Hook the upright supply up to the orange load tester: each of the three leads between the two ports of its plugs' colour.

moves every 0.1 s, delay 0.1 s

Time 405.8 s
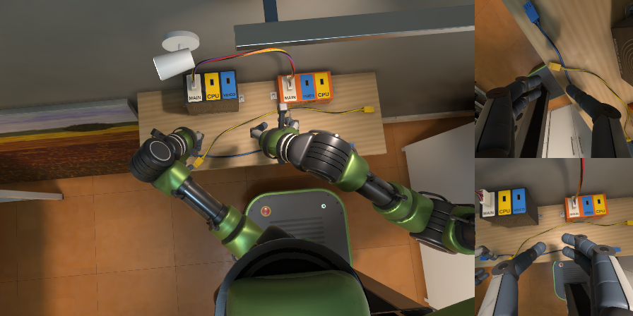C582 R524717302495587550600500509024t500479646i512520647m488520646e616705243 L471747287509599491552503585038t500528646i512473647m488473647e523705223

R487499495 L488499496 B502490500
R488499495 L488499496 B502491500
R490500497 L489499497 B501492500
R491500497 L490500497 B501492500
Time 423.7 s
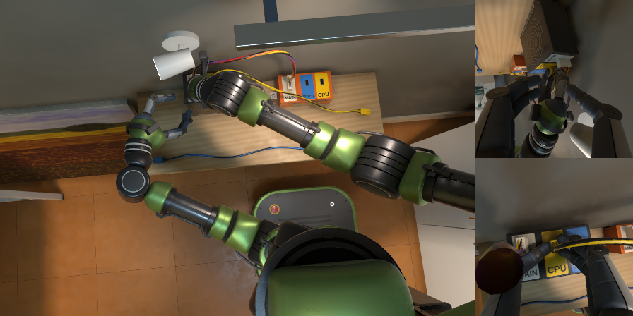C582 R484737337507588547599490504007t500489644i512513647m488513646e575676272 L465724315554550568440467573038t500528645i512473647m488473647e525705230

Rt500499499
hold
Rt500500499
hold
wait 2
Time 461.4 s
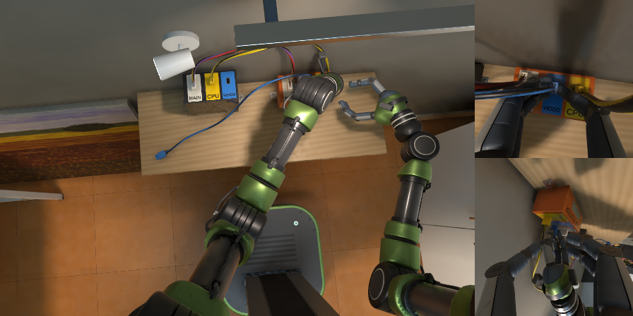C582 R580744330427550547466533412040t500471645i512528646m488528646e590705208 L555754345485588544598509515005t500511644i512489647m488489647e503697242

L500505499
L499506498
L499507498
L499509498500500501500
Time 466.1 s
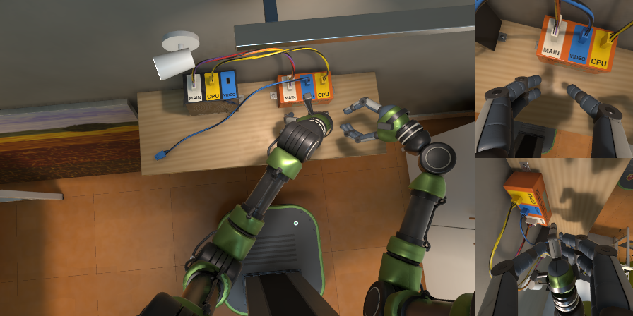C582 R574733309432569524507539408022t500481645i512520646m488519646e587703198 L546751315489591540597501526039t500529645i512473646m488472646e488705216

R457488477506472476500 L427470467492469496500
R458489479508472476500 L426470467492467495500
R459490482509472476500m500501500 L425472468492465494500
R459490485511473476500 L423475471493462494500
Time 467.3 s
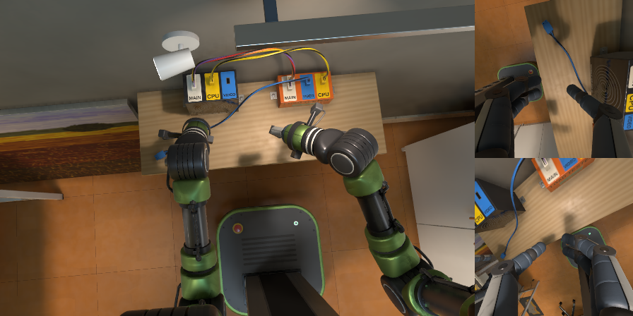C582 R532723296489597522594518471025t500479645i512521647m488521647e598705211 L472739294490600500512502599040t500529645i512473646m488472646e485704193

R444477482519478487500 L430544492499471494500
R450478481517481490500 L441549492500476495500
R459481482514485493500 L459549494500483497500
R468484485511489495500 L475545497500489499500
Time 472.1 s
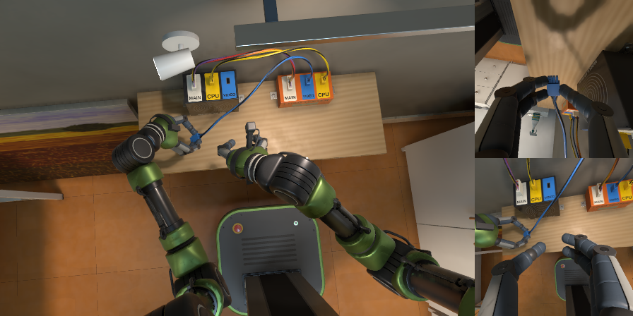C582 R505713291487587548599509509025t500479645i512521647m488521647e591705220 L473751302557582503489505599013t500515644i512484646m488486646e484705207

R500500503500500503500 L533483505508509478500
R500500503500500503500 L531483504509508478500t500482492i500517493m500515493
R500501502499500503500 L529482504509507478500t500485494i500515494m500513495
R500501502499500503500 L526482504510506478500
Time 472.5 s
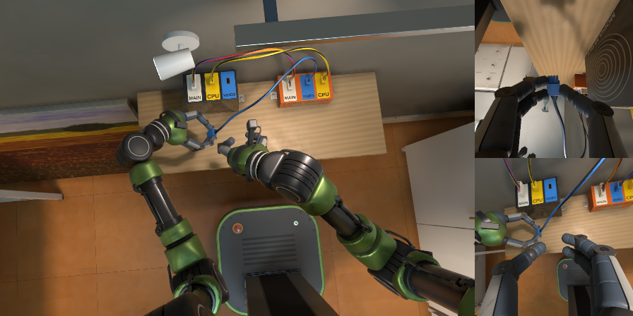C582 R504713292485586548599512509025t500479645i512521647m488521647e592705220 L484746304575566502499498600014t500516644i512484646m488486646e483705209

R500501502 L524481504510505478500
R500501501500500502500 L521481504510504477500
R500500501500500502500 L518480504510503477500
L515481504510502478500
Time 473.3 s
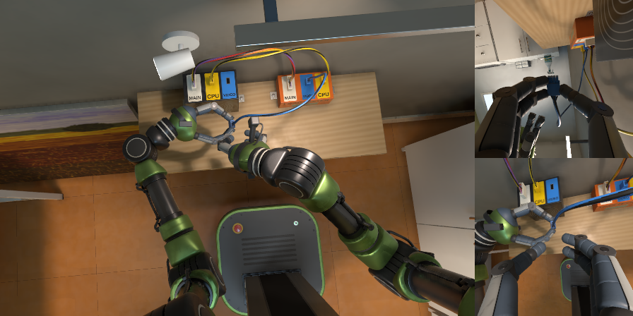C582 R504714293481586547598517509025t500479645i512521647m488521647e592705219 L497733307597522506500475597014t500516644i512484646m488486646e481705212

hold
hold
L501499499500500499500
hold
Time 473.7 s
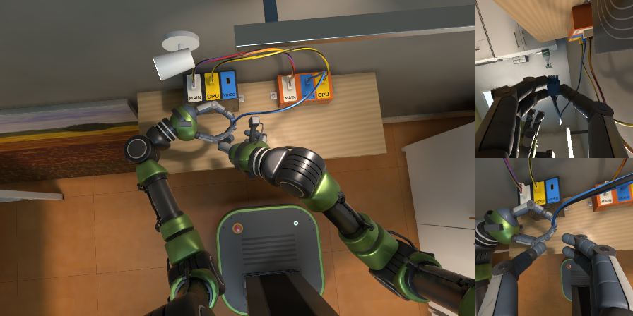C582 R504714293481586547598517509025t500479645i512521647m488521647e592705219 L497732307598519506499473596014t500516644i512484646m488486646e481705212

hold
hold
hold
R500507506502499501500
R498514513505499502500
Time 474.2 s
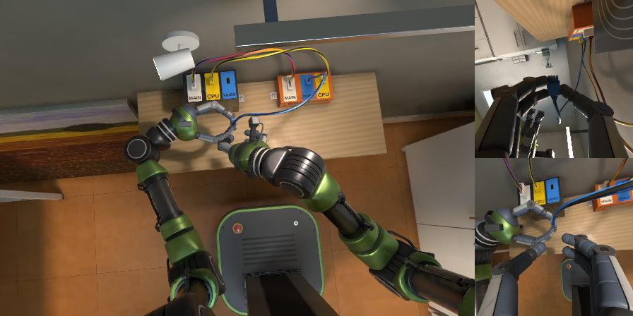C582 R504714293481586547598517509025t500479645i512521647m488521647e592705219 L497732307598518506499473596014t500516644i512484646m488486646e481705212

R496524521507498502500
R495529525508498502500
R494531525
R495529522
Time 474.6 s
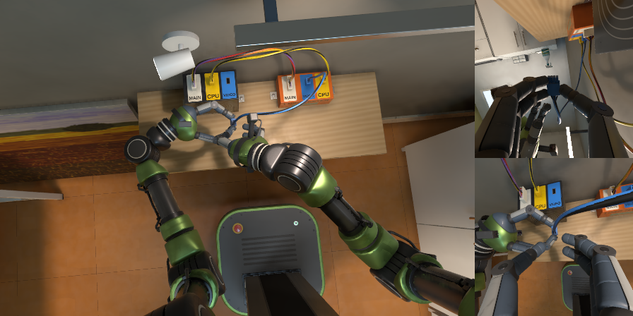C582 R503720299478583551598518512025t500479645i512521647m488521647e593705219 L497732307598518506499473596014t500516644i512484646m488486646e481705212

R495523516
R496517511t500504500i500495500m500495500
R498510506t500505500m500494500
R499505503t500505500i500495500m500494500
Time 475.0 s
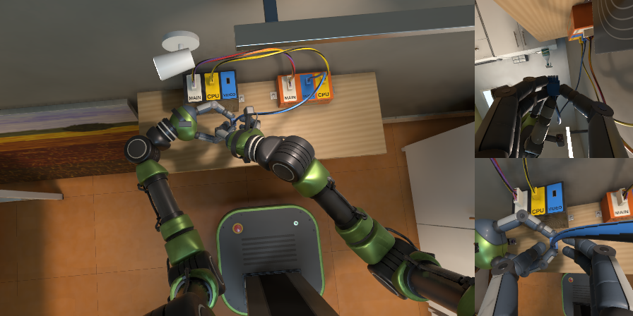C582 R501729306478581553597518513021t500481646i512519647m488518647e591705220 L497732307598518506499473596014t500516644i512484646m488486646e481705212

Rt500505500i500494500m500494500
Rt500505500i500495500m500494500
Rt500505500i500494500m500494500
Rt500501499i500499499m500498499
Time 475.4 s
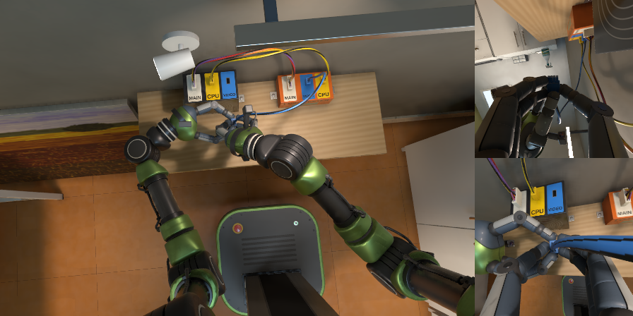C582 R500730306478581554597518513010t500486646i512513647m488513647e591705220 L497732307598518506499473596014t500516644i512484646m488486646e481705212

Rt500512494i500490496m500489495
Rt500523487i500482491m500481490
Rt500530481i500475487m500474486 Lt500489496i500512496m500510496
Rt500529483m500475487 L500499499t500496499i500504499m500504499
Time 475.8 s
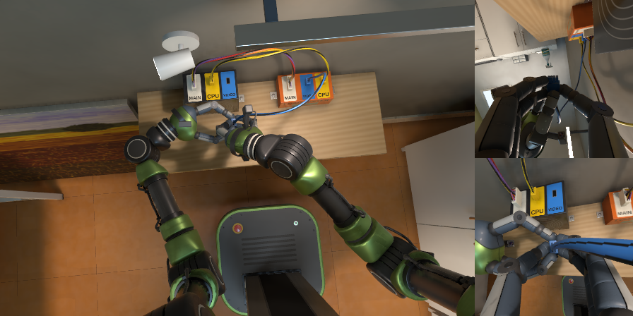C582 R500730307478581554597518513007t500488645i512512646m488512647e591705220 L497732307598518506499473596014t500516644i512484646m488486646e481705212

L499500499t500501500i500499500m500499500
L498500499t500502500i500498500m500498500
Rt500527484 L497500499t500503500i500497500m500497500
L493501499t500504500i500496500m500496500
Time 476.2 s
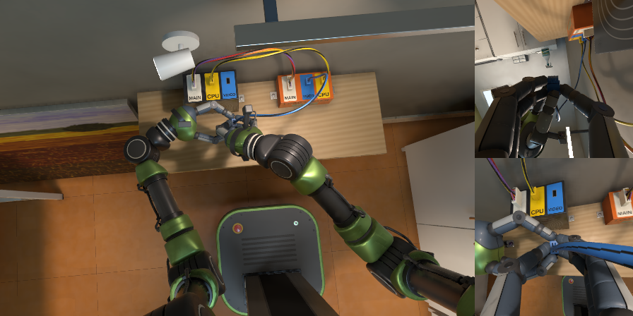C582 R500730306478581554597518513006t500489644i512512646m488511646e591705220 L497732307598518506499473596018t500518645i512482646m488484646e481705212

R501500499 L487501498t500510500i500491500m500489500
L481502497
L478503497t500507500
L482502497i500497500
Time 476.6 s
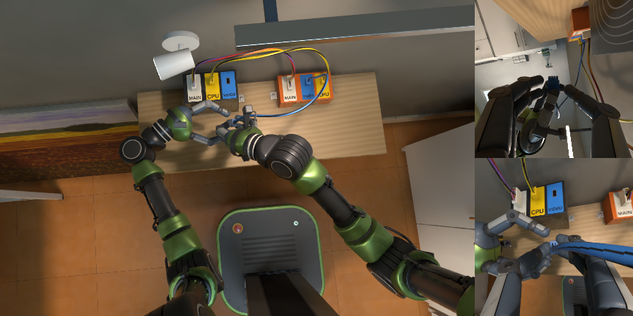C582 R500730306477581554597518513006t500489644i512512646m488511646e591705220 L493733307598518506499473596034t500526645i512475646m488475646e480705214

L489501498t500502500
L495500499t500501500
Lt500500501
hold
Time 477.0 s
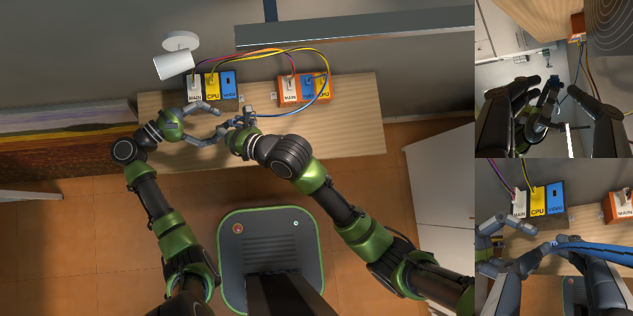C582 R500730306478581554597518513006t500489644i512512646m488511646e591705220 L488734307598518506499473596040t500529645i512472646m488472646e479705216

hold
hold
R498499511498501496500 L493497501500496504500
R496499524496501491500 L485495504499492507500
R493499539494501486500 L478493507499487510500
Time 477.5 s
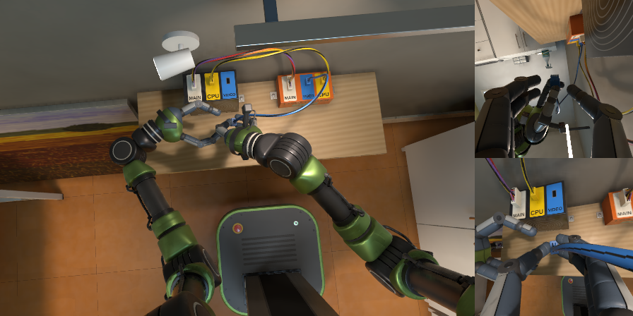C582 R500730308479582553598517513006t500489644i512512646m488511646e591705221 L487733307598520508497473596040t500529646i512472646m488472646e479705216

R492500549493501483500 L476492510498485512500
R492500554493501484500 L476491513498483513500
R493500553494501486500 L477490515498483513500
R495502548496501490500 L479488517499482513500
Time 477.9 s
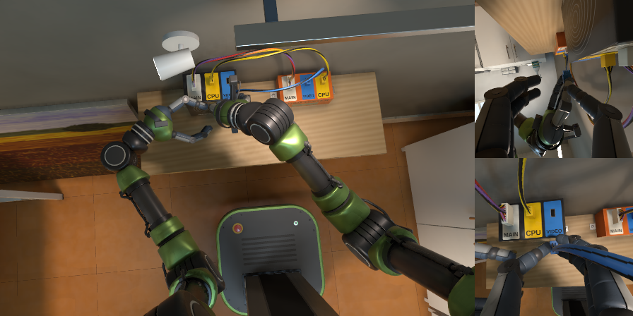C582 R497731325496589546599499511006t500489644i512512646m488511646e574701239 L478731312591534525483474595040t500529646i512472646m488472646e481705211

R497503540 L482487518500482513500
R499505531 L485485519501483512500
R499505522 L487485519501484511500
R500504513500500500500 L490486517501486509500
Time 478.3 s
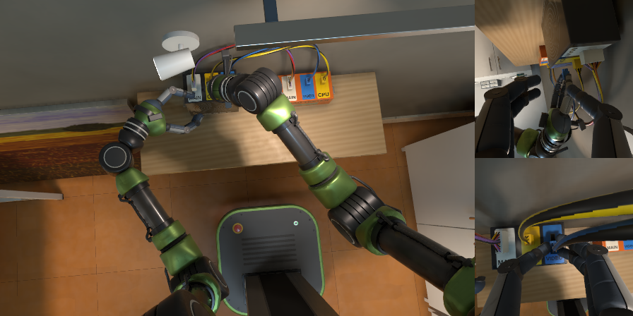C582 R496732336501590544599494510006t500489644i512512646m488511646e569697247 L473728318580544539471472591040t500529646i512472646m488472646e483705209

L493488515502489508500
L496491510502493505500
hold
hold
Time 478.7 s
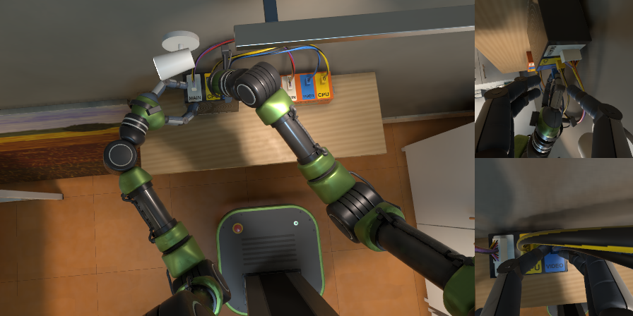C582 R496733339501590544599494510006t500489644i512512646m488511646e567696250 L470725323571550549463468587040t500529646i512472646m488472646e484705207

Rt500526485m500474486
hold
hold
hold
hold
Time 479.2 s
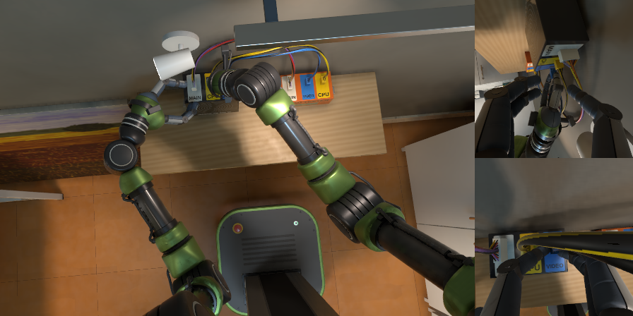C582 R496733339501590544599494510006t500489644i512512646m488511646e567696250 L470725323571550550462467587040t500529646i512472646m488472646e484705207

hold
R500501500
R500503501
R500504501
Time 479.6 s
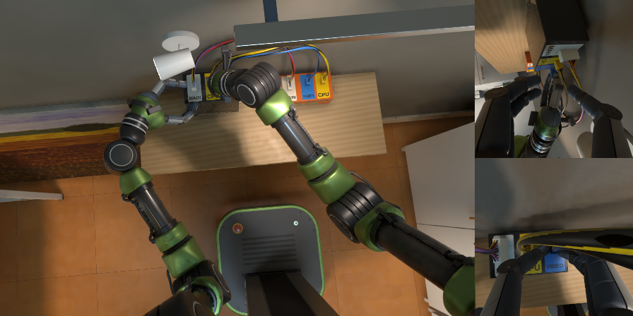C582 R496734339501590544599494510006t500489644i512512646m488511646e567696250 L470725323571550550462467587040t500529646i512472646m488472646e484705207

R501505500i500475486
R501505500500500501500
R501506499
R501507499
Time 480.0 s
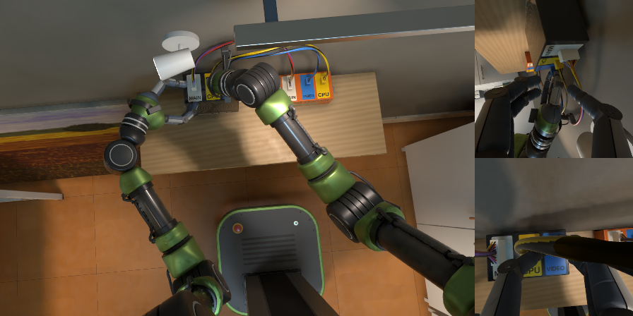C582 R496735339501590544599494510006t500489644i512511646m488511646e567696250 L470725323571550550462467587040t500529646i512472646m488472646e484705207

R501509498
R501511498500501499500
R501513498
R501514498
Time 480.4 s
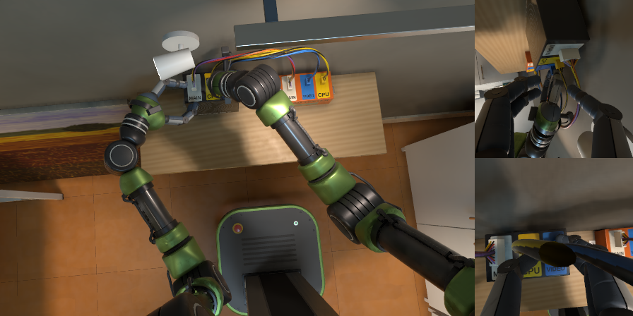C582 R496736339501589545599494510005t500489644i512512646m488511646e567696250 L470724323571550550462467587040t500529646i512472646m488472646e484705207

R501515497499500498500
R501517497t500527484i500476489m500475488
R501515498
R501516497
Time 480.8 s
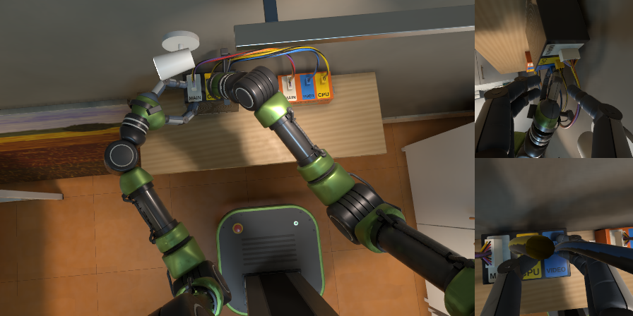C582 R496737339502589545599493510005t500489643i512512646m488512646e567696250 L470724323571550550462467587040t500529646i512472646m488472646e484705207

R501515497
R501510498
R502505499
R501501500
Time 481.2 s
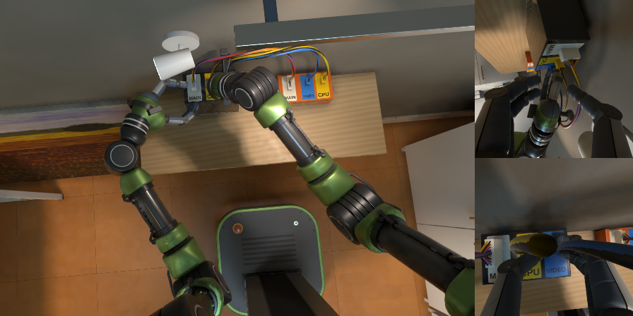C582 R496737339502589545599493510005t500490643i512512646m488512646e567696250 L470724323571550550462467587040t500529646i512472646m488472646e484705207

R501498500
R501498500
R501498500
hold
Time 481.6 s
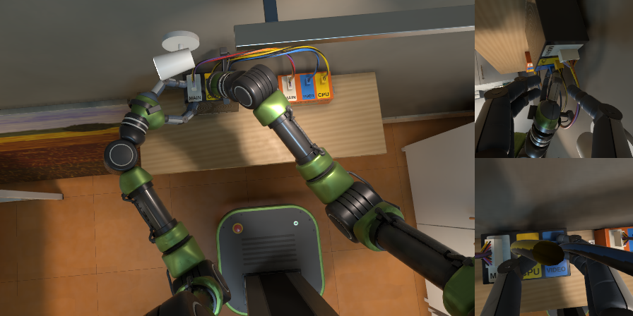C582 R496737339503590544599492510005t500490643i512512646m488512646e567696250 L470724323571550550462467587040t500529646i512472646m488472646e484706207

R501498500
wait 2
R501498500500499501500t500514494i500487495m500487495
R501498500500499503500t500501500i500499500m500499500
R502498500500498505500t500499500i500501500m500501500
R502498500500497506500t500498500i500502500m500502500
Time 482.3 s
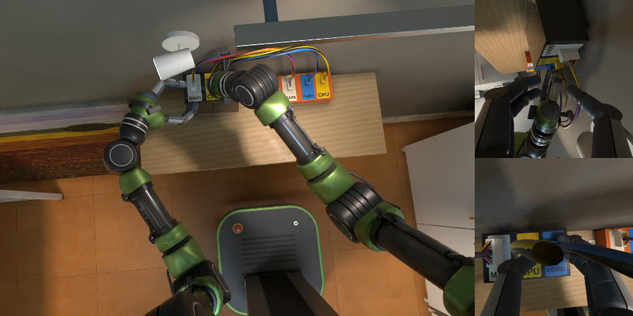C582 R496737339500590544599495511009t500487644i512514647m488514647e568696250 L470724323571550550462467587040t500529646i512472646m488472646e484705207

Rt500498499i500503499m500503499
hold
hold
Rt500499500
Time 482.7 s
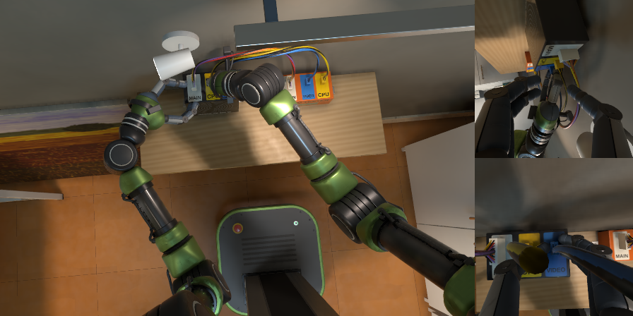C582 R496737339496590544599498513014t500485643i512517646m488516646e569697249 L470724323571550550462467587040t500529646i512472646m488472646e484705207

Rt500498501i500501500m500502500
Rt500497502
Rt500497502
hold
R501499497t500498500 L500499498
R502498490t500499500 L496498493
R503496481 L492496487
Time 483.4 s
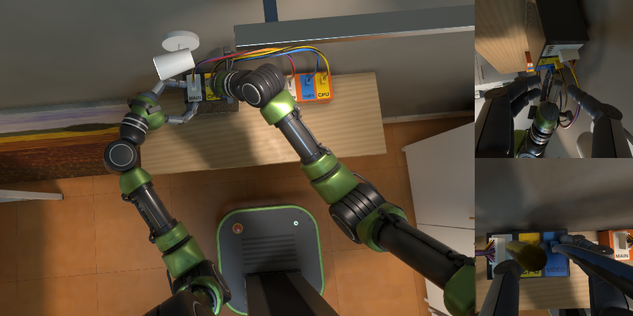C582 R496737339496590544599498513019t500481645i512517646m488518646e569697249 L470724323571550550462467587040t500529646i512472646m488472646e484705207

R504496469 L486495481
R505498460 L483494476
R505501454499500500500 L480493473
R505505453498500500500t500495500i500505500m500505500 L478492471
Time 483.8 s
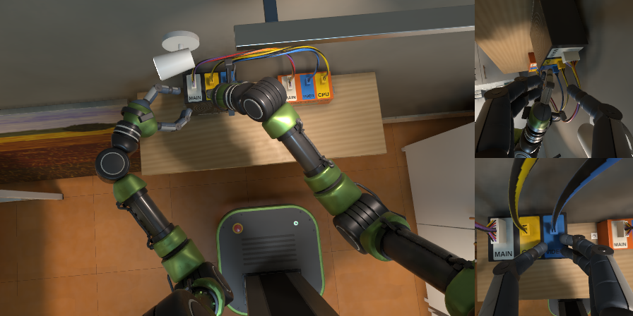C582 R497736330496590544599498513019t500481645i512517646m488518646e572699244 L465723317571550550462467587040t500529646i512472646m488472646e485705206

R504516459494500500500t500490500i500511500m500510500 L478493471
R504527469490500499500 L479493472
R503536478486500499500 L481494475
R503537481485500499500 L482494477
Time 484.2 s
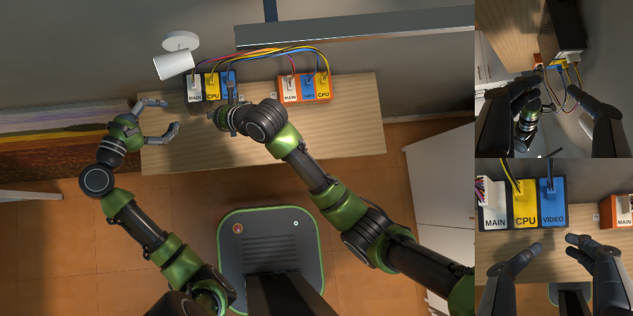C582 R498741317496593538599499513037t500473645i512527646m488526646e576702236 L458721308571550550462467587040t500529646i512472646m488472646e487705205

R503530475487500499500 L484495480
R504520465491500499500 L487496483
R505511457 L492497488
R506505454498500500500
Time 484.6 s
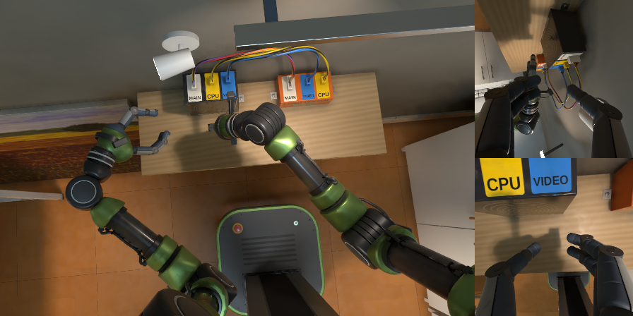C582 R498751309497597525599499513039t500471645i512528646m488528646e577702236 L453720302571550550462467587040t500529646i512472646m488472646e487705205

R505501458
R504500466
R503499478 L501499499
hold
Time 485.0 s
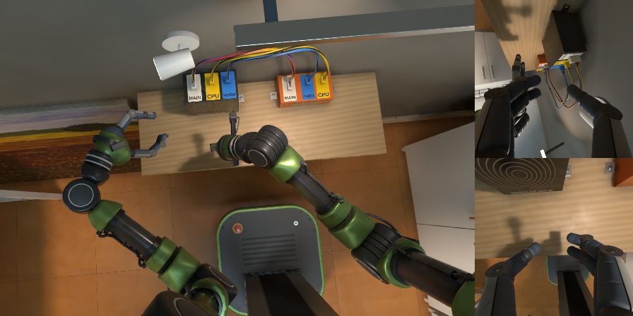C582 R500752296497597524599499513039t500471645i512528646m488528646e582704228 L452719301571550550462467587040t500529646i512472646m488472646e487705205

R501499495
hold
hold
hold
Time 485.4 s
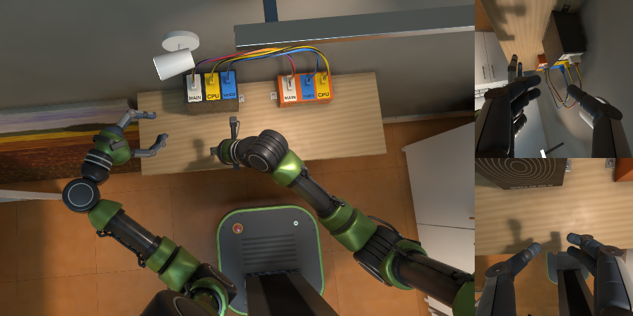C582 R500752294497597524599499513040t500471645i512528646m488528646e584705227 L452720301571550550462467587040t500529646i512472646m488472646e487705205

hold
hold
hold
hold
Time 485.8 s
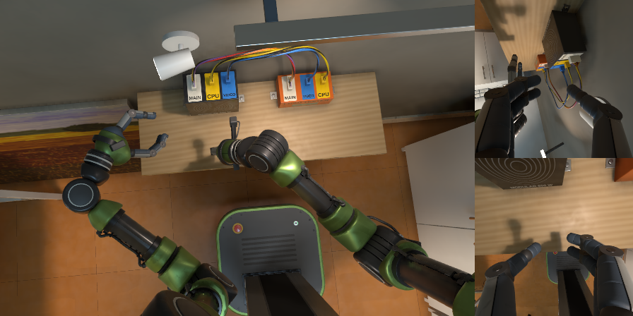C582 R500752294497597524599499513040t500471645i512528646m488528646e584705227 L452719301571550550462467587040t500529646i512472646m488472646e487705205

hold
hold
hold
hold
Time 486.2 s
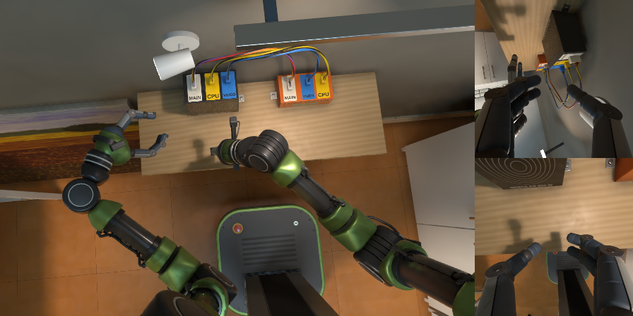C582 R500752294497597524599499513040t500471645i512528646m488528646e584705227 L452719301571550550462467587040t500529646i512472646m488472646e487705205

done
